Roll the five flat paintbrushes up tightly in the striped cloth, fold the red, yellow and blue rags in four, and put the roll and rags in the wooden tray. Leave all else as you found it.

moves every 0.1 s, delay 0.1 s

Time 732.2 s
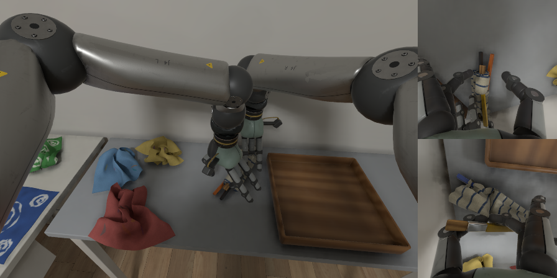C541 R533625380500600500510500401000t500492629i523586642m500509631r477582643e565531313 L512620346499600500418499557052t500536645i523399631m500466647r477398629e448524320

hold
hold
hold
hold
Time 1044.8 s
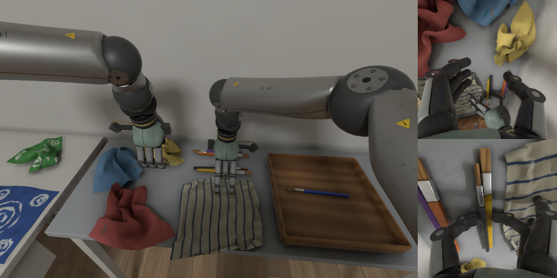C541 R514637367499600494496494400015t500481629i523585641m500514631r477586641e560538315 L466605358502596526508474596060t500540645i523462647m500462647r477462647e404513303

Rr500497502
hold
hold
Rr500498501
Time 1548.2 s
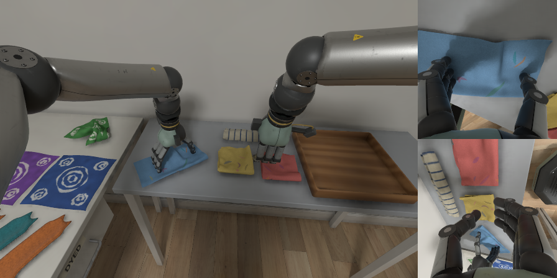C541 R541605360496596526491526404024t500479645i523520646m500520646r477520647e600513296 L472633380500600500584500554126t500573645i523428646m500428647r477429647e431534322

L500502499m500499500
Lt500499500m500499500
Lt500493502i500504501m500503501r500503501
Lt500487504i500506502m500507502r500506502
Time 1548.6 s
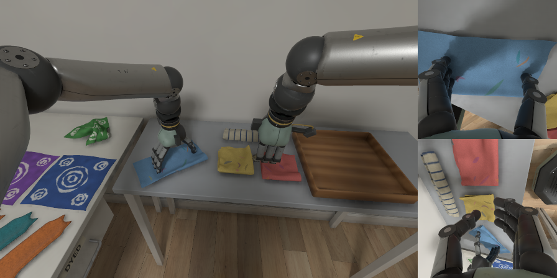C541 R541605360496596526491526404024t500479645i523520646m500520646r477520647e600513296 L472633380500600500584500554126t500574645i523427647m500426647r477427647e431534322

Lt500484505i500508503m500509503r500508503
L499502498t500486503i500506502m500507502
Lt500490502
L498503498499500501500t500494501m500502500
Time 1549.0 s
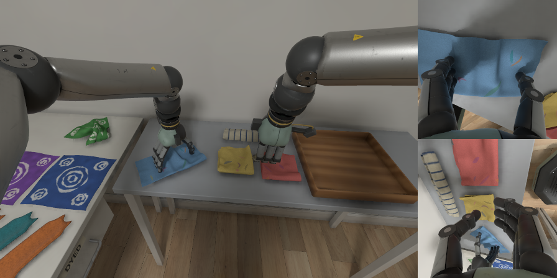C541 R541605360496596526491526404024t500479645i523520646m500520646r477520647e600513296 L472633380500600501584499554113t500564648i523433649m500432649r477432648e431534322

Lt500498500i500501500r500502500
Lt500501499i500499499m500499499r500500499
Lt500502499m500498499
Lt500502499
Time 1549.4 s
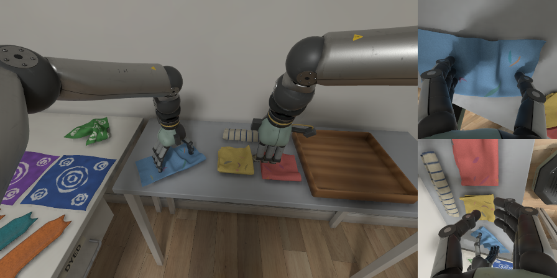C541 R541605360496596526491526404024t500479645i523520646m500520646r477520647e600513296 L472633380500600500584500554112t500563647i523434648m500433648r477433648e431534322

L500503498500498500500t500503499i500498499r500499499
L501503497500496500500t500506499i500496499m500497499r500497499
L502502495499493501500t500509499i500494499m500495499r500495499
L504502494499489501500t500509498i500494499m500495499r500495499
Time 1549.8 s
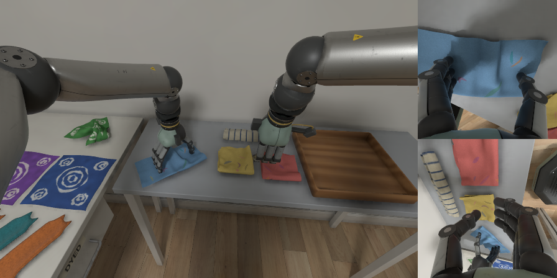C541 R541605360496596526491526404024t500479645i523520646m500520646r477520647e601513296 L472633379500600500582500557119t500568646i523431647m500430647r477430647e431534322

L505502493500486500500t500508499
L504502492500484500500t500505499r500499500
L504501492500484500500t500503499
L505501492500485500500
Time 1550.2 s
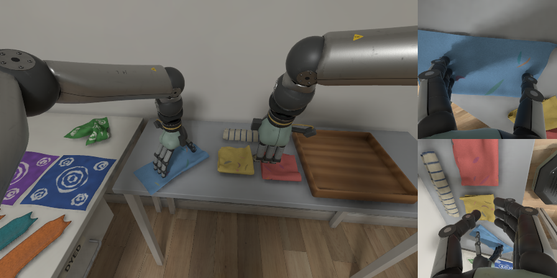C541 R541605360496596526491526404024t500479645i523520646m500520646r477520647e601513296 L474633377500600500568500573126t500577645i523426646m500426646r477426646e430535322

L505501492500485500500r500499500
L505501492500484500500
L505501493500484500500r500500501
L504501493500485500500t500499500
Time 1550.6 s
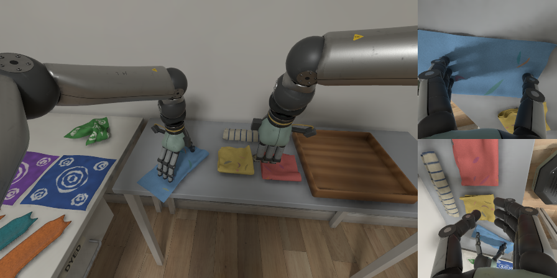C541 R541605360496596526491526404024t500479645i523520646m500520646r477520647e601513296 L476633374500600500550500587126t500577644i523426646m500426646r477425646e429536322

L505501492500485500500i500501501m500500501
L505501492500484500500
L505501493500484500500r500502500
L505501493500484500500t500499501
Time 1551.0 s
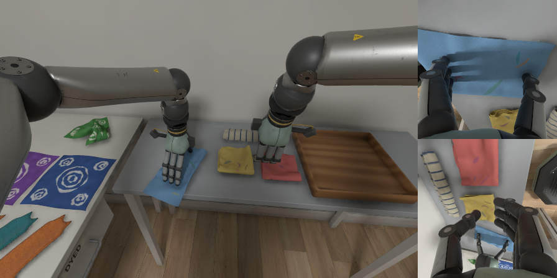C541 R541605360496596526491526404024t500479645i523520646m500520646r477520647e601513296 L478633372500600499529501596126t500577644i523426647m500425647r477425647e429538322

L505501492501485500500m500501500
L505501492501485500500
L504502493500487500500i500500499
L503502495500491500500
